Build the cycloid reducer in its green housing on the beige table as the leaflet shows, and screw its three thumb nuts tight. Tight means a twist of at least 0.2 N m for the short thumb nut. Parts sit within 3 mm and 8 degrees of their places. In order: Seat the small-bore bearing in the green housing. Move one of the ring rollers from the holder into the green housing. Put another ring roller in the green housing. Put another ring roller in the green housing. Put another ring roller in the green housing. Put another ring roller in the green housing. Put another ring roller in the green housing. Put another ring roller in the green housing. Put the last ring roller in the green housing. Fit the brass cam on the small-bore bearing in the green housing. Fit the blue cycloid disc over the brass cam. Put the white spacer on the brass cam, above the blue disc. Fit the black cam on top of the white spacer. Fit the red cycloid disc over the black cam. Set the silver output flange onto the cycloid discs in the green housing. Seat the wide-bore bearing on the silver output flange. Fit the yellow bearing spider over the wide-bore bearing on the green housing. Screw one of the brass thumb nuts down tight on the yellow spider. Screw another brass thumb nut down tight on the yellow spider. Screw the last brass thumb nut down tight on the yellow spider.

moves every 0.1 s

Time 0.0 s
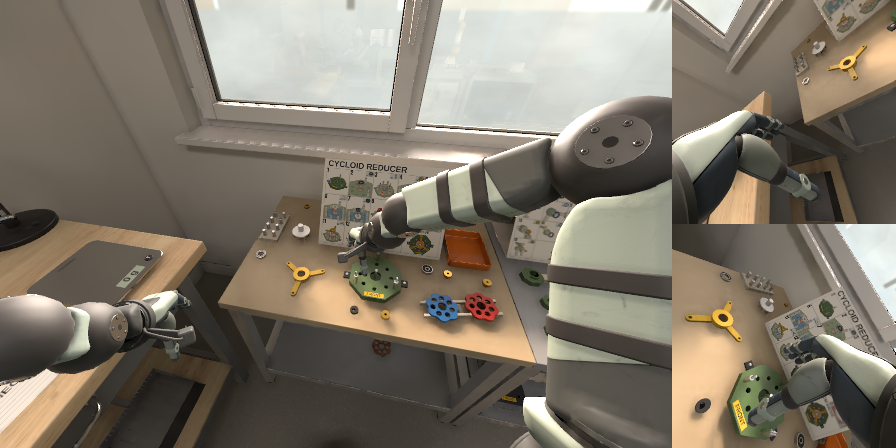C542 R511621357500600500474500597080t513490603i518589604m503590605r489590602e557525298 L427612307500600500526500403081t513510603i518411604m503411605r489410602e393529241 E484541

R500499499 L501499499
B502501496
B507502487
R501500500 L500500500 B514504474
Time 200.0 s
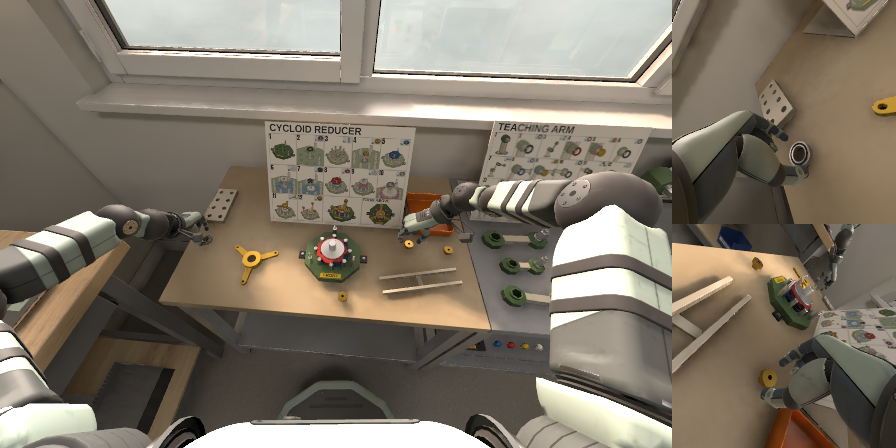C552 R552654355500600500400500509023t512514605i512564605m506537563r492533555e581560302 L398654362501600501499501400027t513488604i513433606m506463562r492466555e382576275 E500552

L502499499
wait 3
Ri500501500
Rt500494501i501508501m499501509
Rt500486501i504514501m498512529
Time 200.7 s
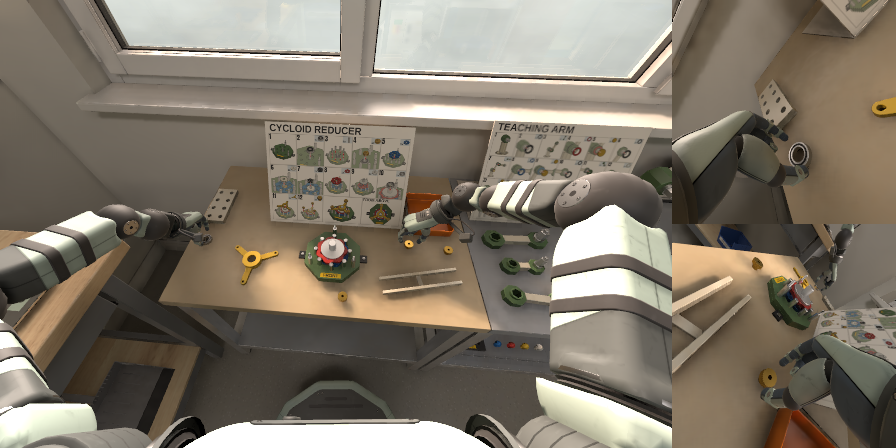C552 R552654355500600500400500509026t512513605i513566606m505536565r492533555e581560302 L399654362501600501499501400027t513488604i513433606m506463562r492466555e382576275 E500552

Rt501479499i506520499m499531539
Rt501481498i505517498m500549532
Ri504511498m501538514
Rm501523502
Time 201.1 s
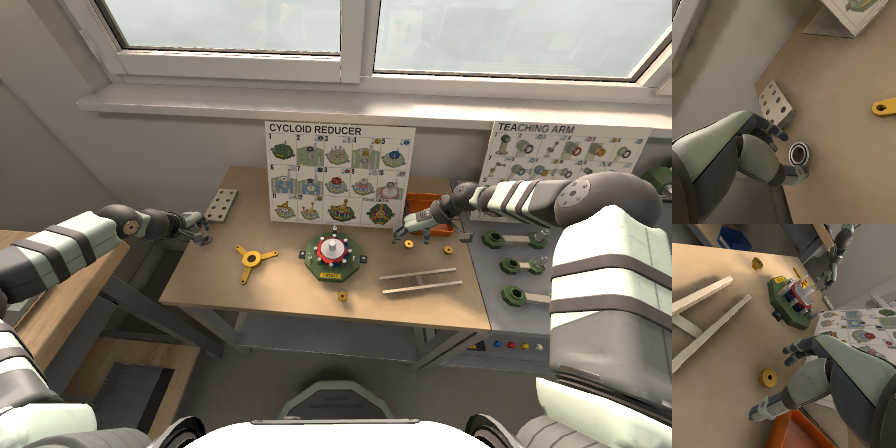C552 R552654355500600500400500509080t513491604i519588605m504579606r492533555e581560302 L399654362501600501499501400027t513488604i513433606m506463562r492466555e382576275 E500552

Rm501511499
hold
hold
hold
hold
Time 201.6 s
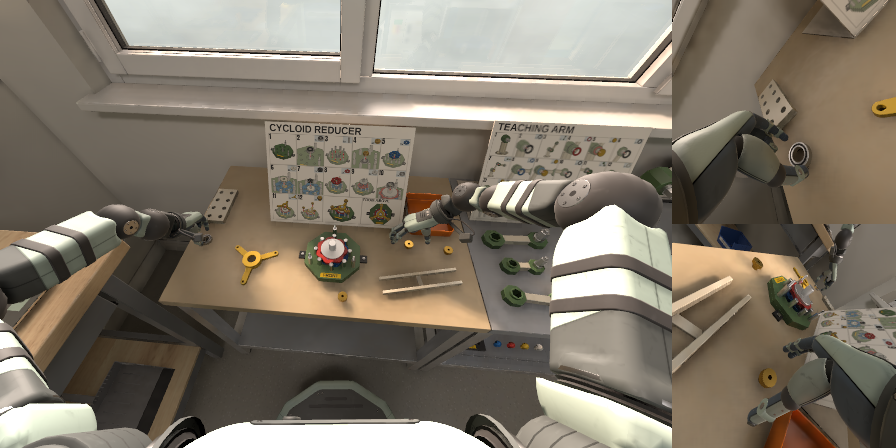C552 R552654355500600500400500509080t513490603i520589604m505590605r492533555e581560302 L399654362501600501499501400027t513488604i513433606m506463562r492466555e382576275 E500552

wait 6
L500501499
L500503499
L500505499
L500505499
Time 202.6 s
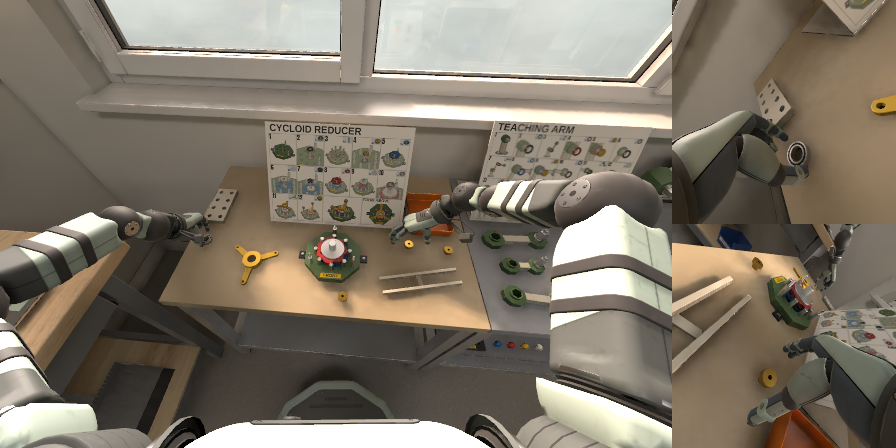C552 R552654355500600500400500509080t513490603i520589604m505590605r492533555e581560302 L398656362501600501499501400027t513488604i513433606m506463562r492466555e382576276 E500552

L500505499
L500505499
L500505499500500501500
L501504499
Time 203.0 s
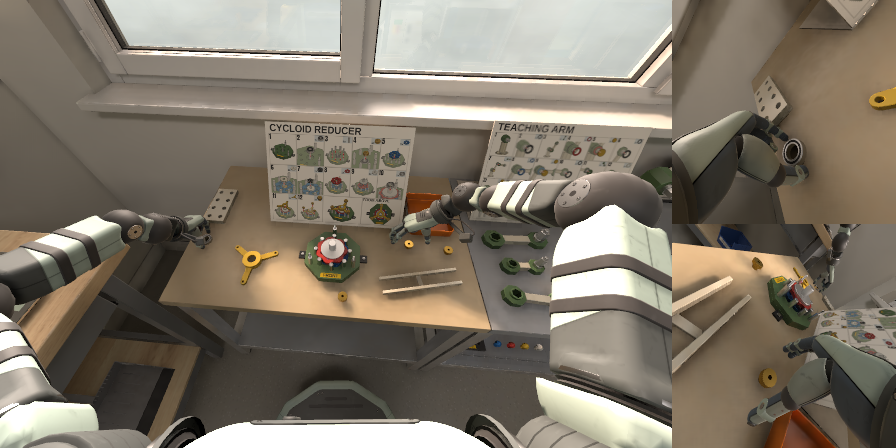C552 R552654355500600500400500509080t513490603i520589604m505590605r492533555e581560302 L398658362500600501499501400027t513488604i513433606m506463562r492466555e382577276 E500552

hold
L501499499
Li500499500
hold
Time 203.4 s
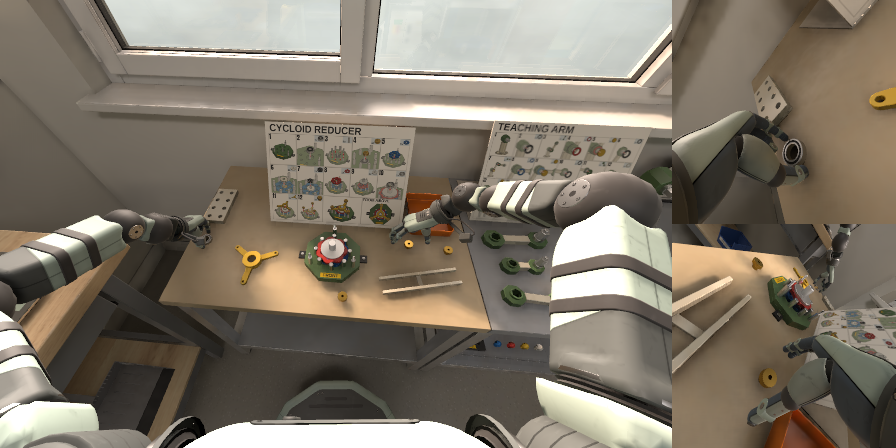C552 R552654355500600500400500509080t513490603i520589604m505590605r492533555e581560302 L398658363500600501499501400027t513488604i513434605m506463562r492466555e382577277 E500552

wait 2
Li500499500
Li501500500
L501499498t500496500i500504500
Lt500495500i500505500
Lt500495500i500505500
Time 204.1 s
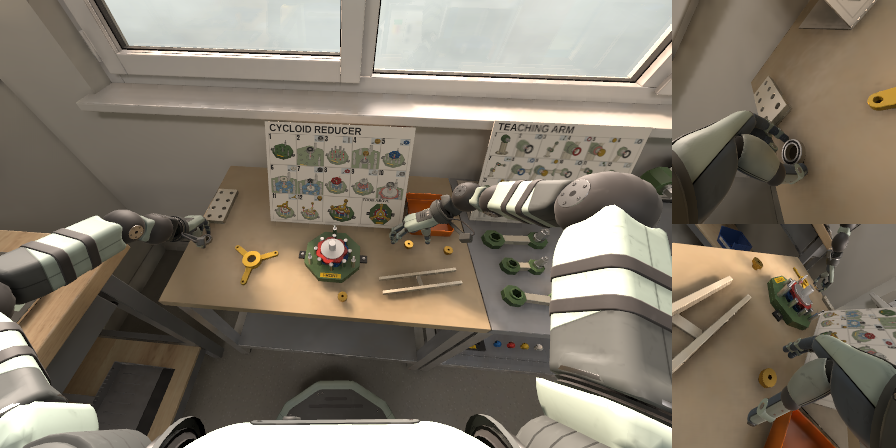C552 R552654355500600500400500509080t513490603i520589604m505590605r492533555e581560302 L398658362500600501499501400022t513485604i513436605m506463562r492466555e382577276 E500552

Lt500496500i500505500
Lt500496500i500505500
Lt500499500i500501500
Lt500497499i500505499
Lt500492498i501509498m500500498r500500498
Lt501489498i502512498m500500497
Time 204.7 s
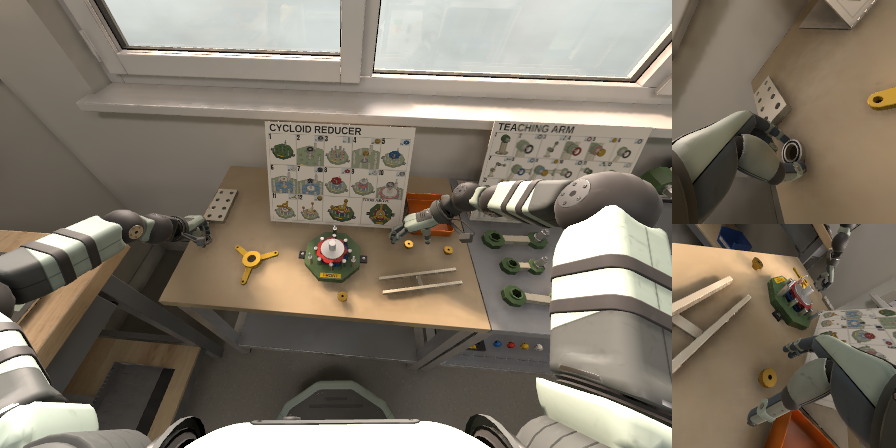C552 R552654355500600500400500509080t513490603i520589604m505590605r492533555e581560302 L398658362500600501499501400019t513483604i512439605m506463562r492466555e382577276 E500552

Lr500500497
L506494498500501500500t501489498i501512498m500500497
L515487497500503500500r500500498
L528482496500508500500m500500497r500500498
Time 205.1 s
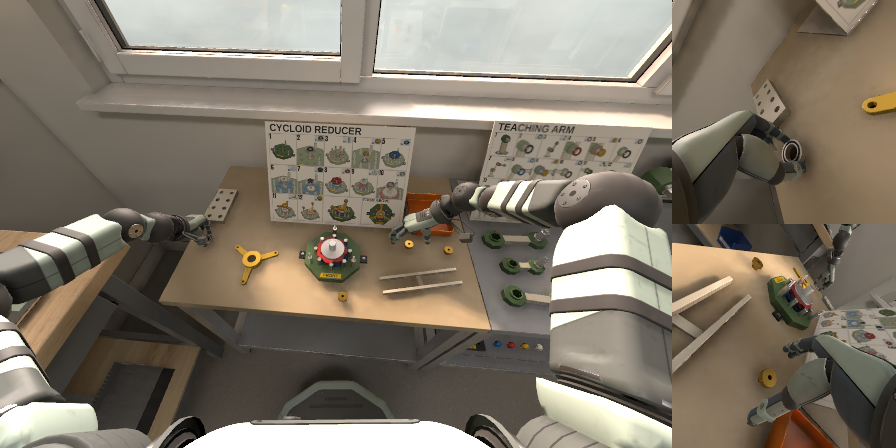C552 R552654355500600500400500509080t513490603i520589604m505590605r492533555e581560302 L401656362500600501497501400018t513482604i513440606m506463558r492466552e382576276 E500552

L540481493500514500500t501488498r500500498
L548482491500518500500
L551484491500520500500m500500498r500499498
L551485491500520500500
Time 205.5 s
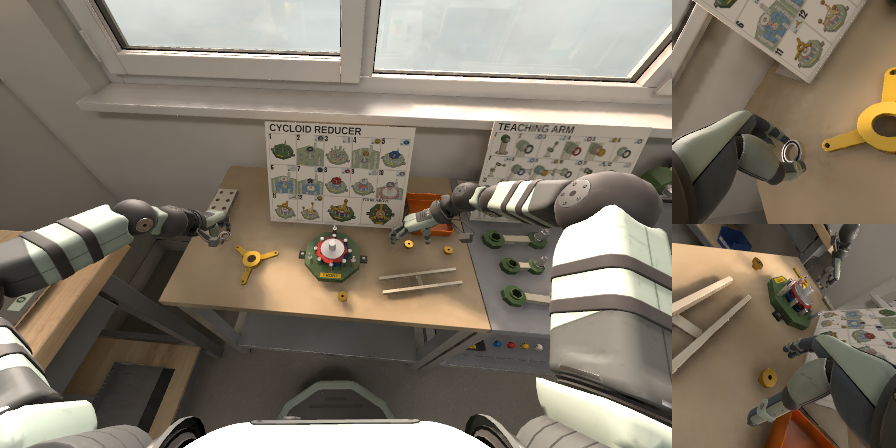C552 R552654355500600500400500509080t513490603i520589604m505590605r492533555e581560302 L420649359500600501474501404018t513482604i512440606m506463556r492466550e383572278 E500552

L550486492500519500500e509495512
L551486492500519500500m500499498r500499498e510497513
L550487491500519499500
L551486491500520499500
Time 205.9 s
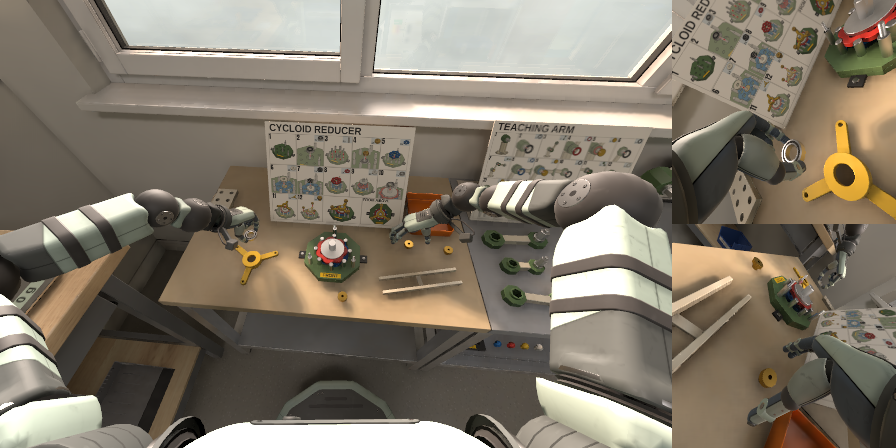C552 R552654355500600500400500509080t513490603i520589604m505590605r492533555e581560302 L441644355500600501448501414018t513482604i512440606m506462553r492465547e387570283 E500552

L551487491500520500500
L551488491500519500500
L551488491500519500500
L552488491500520500500e526496522
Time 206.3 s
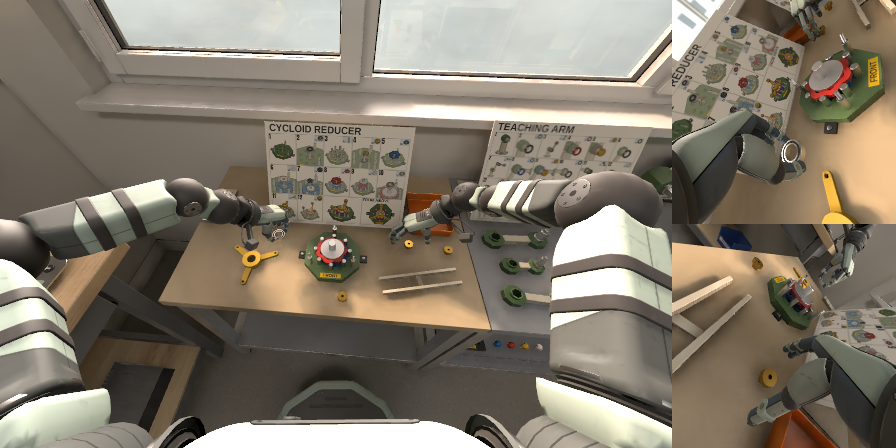C552 R552654355500600500400500509080t513490603i520589604m505590605r492533555e581560302 L462639352500600501426501432018t513482604i512440606m506462553r492464547e395566291 E500552

L551490491500520500500
L550492491500519500500
L550492492500518499500
L546495492500516499500
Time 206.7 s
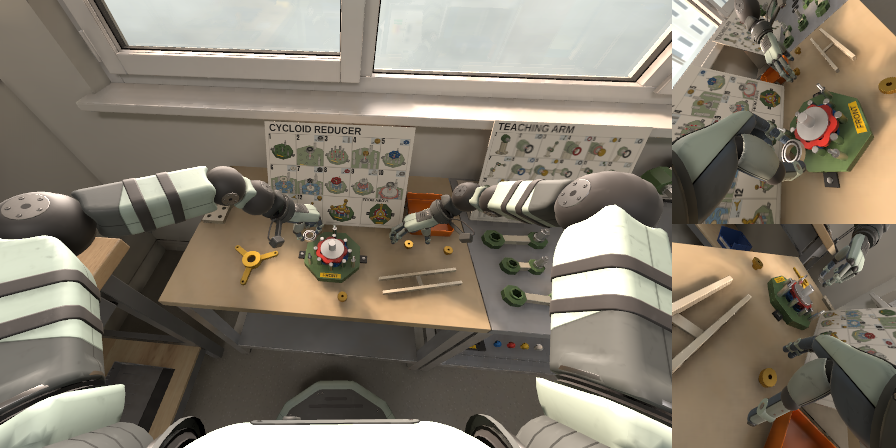C552 R551654355500600500400500509080t513490603i520589604m505590605r492533555e581560302 L484635348501600501410501456018t513482604i512440606m506462553r492464547e408564299 E500552

L539498493500511500500
L528503495500506500500
L515507497
L505507498e504508503
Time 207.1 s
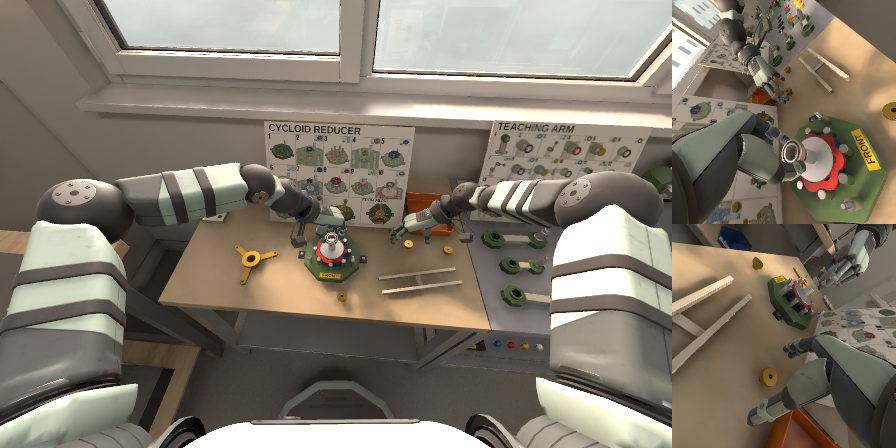C552 R551654355500600500400500509080t513490603i520589604m505590605r492533555e580559302 L496636346501600501406501466018t513482604i512440606m506462553r492464547e417564304 E500552

Le500507501
hold
hold
hold
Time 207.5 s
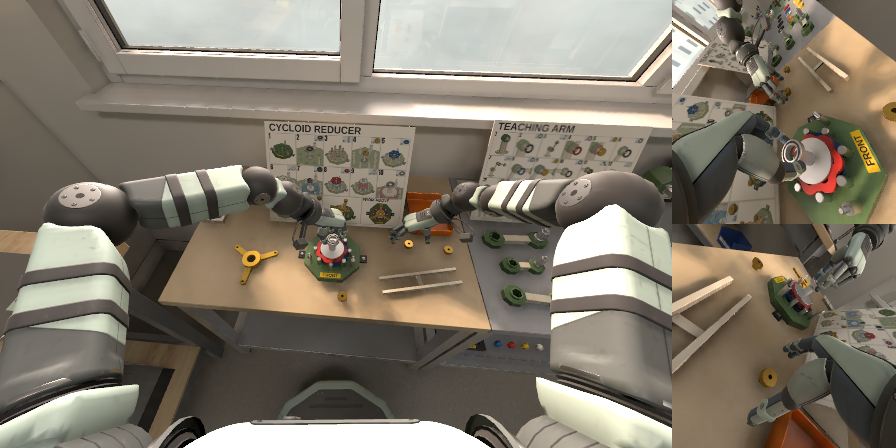C552 R551653355500600500400500509080t513490603i520589604m505590605r492533555e581559301 L496637346501600501406501466018t513482604i512440606m506462553r492464547e417566304 E500552

hold
Lt500489498i502512497r500499500
L498500499
hold
hold
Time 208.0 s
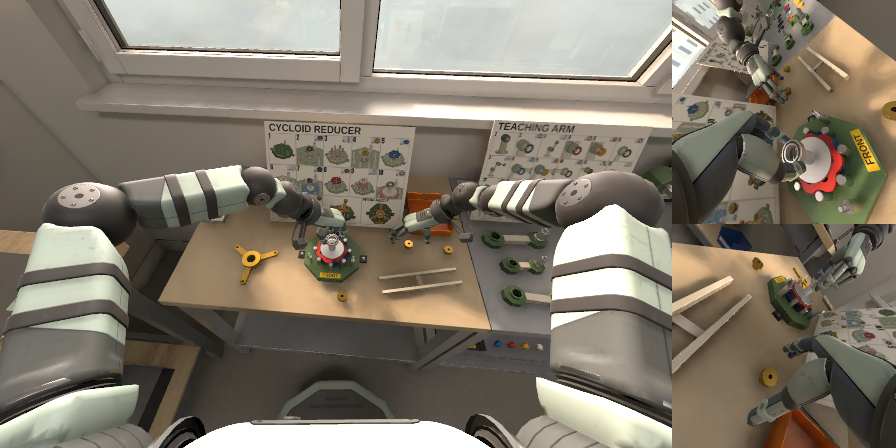C552 R551653355500600500400500509080t513490603i520589604m505590605r492533555e581559301 L496637346501600501406501466019t512483604i513440605m506462553r492464547e417566304 E500552

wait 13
Rt500505501i500497501m500499500
Rt500508501i500492501m500496500 L499501499501500500500
Rt500511501i500489501m500492500 L499503498502500501500
Rt500511500i500489500m500490500 L499504498
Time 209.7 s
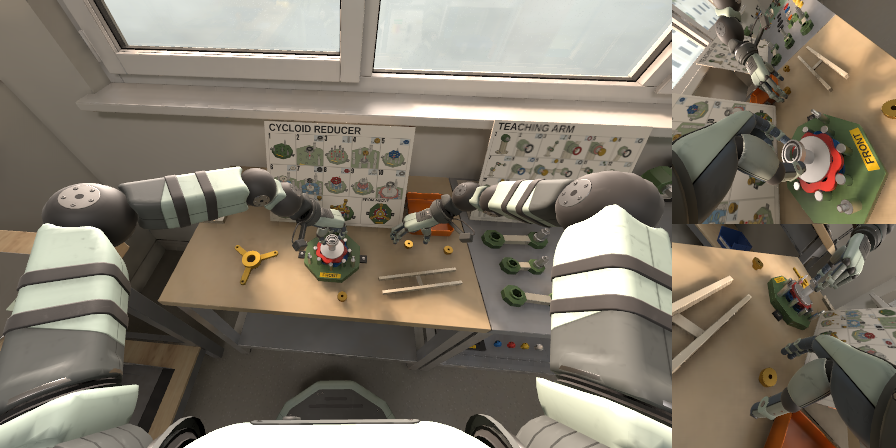C552 R551653355500600500400500509073t513497604i520581605m505586605r492533555e581559301 L496638346500600502406501466019t512483604i513440605m506462553r492464547e416566304 E500552

Rt500511500i500490500m500489500 L500503498
Rt500511500i500490500m500489500
Rt500511500i500489500m500489500 L499501499
Ri500489500m500489500 L499503499
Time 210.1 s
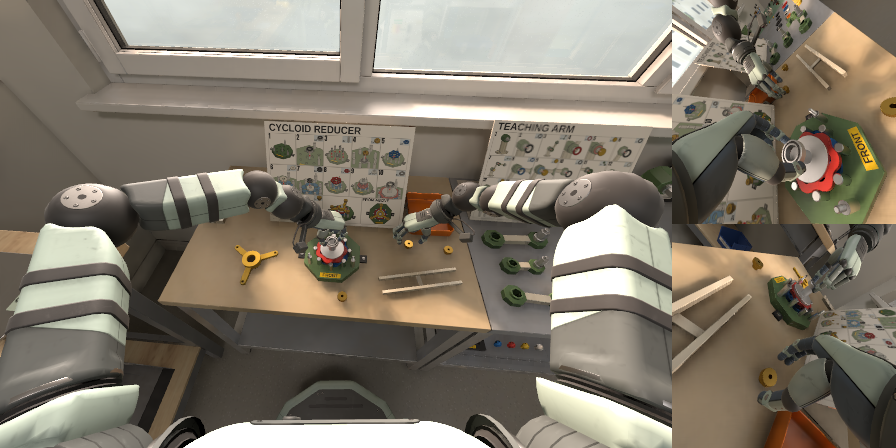C552 R551653355500600500400500509047t513511605i520568605m505572605r492533555e581559301 L496639346500600502406501466019t512483604i513440605m506462553r492464547e417566304 E500552

Ri500495500m500489500 L499504499t502488498i501510498
Rt500503500i500496500m500495500 L500505499
Rt500503500m500496500 L500505499
Rt500501500m500499500 L500505499
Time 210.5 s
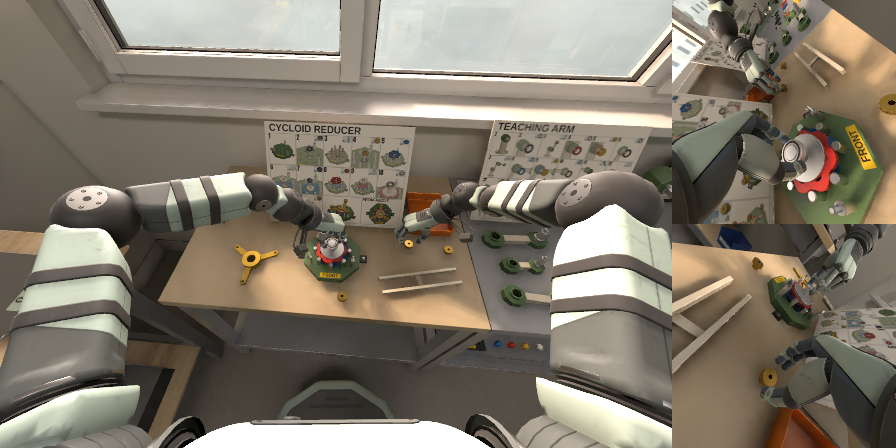C552 R551653355500600500400500509034t513516605i520561605m505563605r492533555e581559301 L496641346500600502406501466019t513482605i513440605m506462553r492464547e417567304 E500552

Rt500499500 L500504499
Rt499500500 L499505499
Rt500507499i500497499m500497499r500500499 L499505499
Rt500502500i501500500m500499500r500501500 L499505499
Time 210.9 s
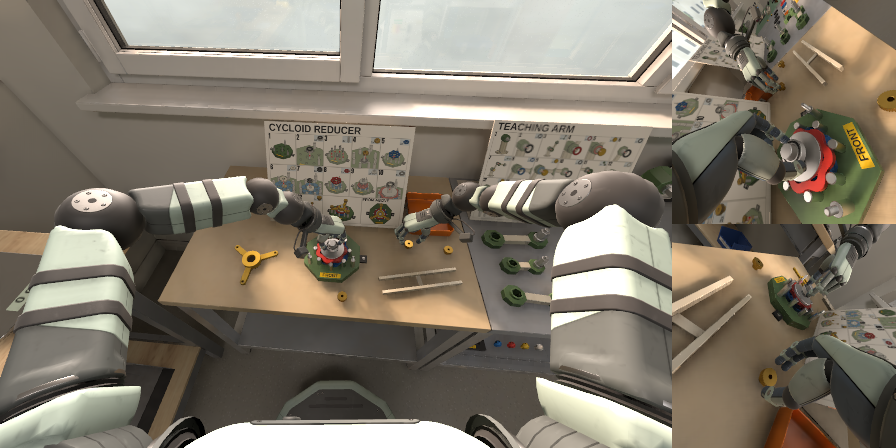C552 R551653355500600500400500509031t513517604i520560605m505562605r492533555e581559301 L496644346500600502406501466019t513482605i513440605m506462553r492464547e417569304 E500552

Ri500501500 L500505499
Rr500500501
hold
hold
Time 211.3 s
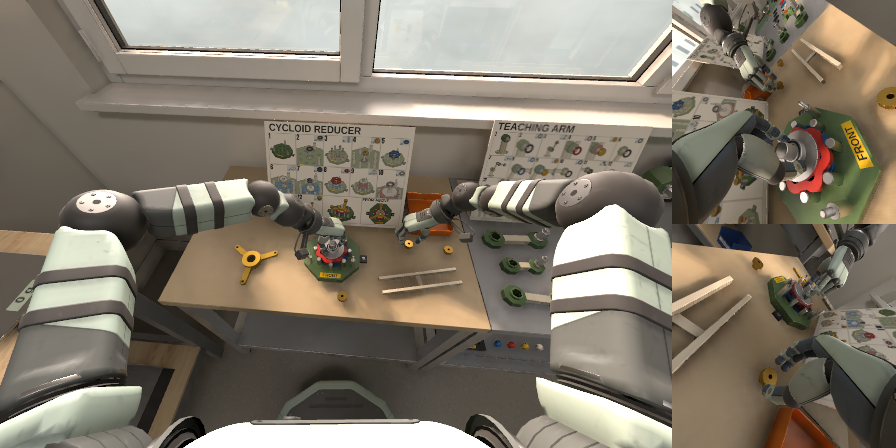C552 R551653355500600500400500509030t513518605i520561605m505561605r492534556e581559301 L496645346500600502406501466019t513482605i513440605m506462553r492464547e417570304 E500552

Lt500492499i501507499
Lt500498500i500502500
Lt500501500i500499500
hold
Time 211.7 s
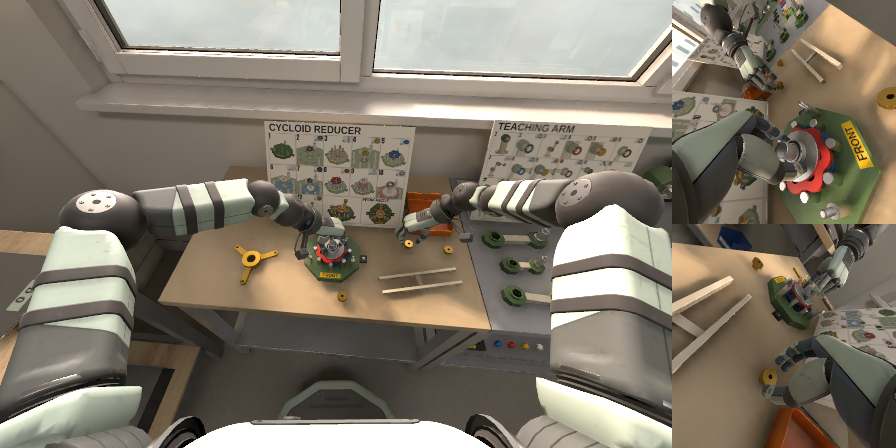C552 R551653355500600500400500509030t513518605i520561605m505561605r492534556e581559301 L496645346500600502406501466021t513484605i512438606m506462553r492464547e417570304 E500552

Lt500501500i500499500
L499500499t500501500
Lt500504500i500496500
Li500496500m500501503r500501503
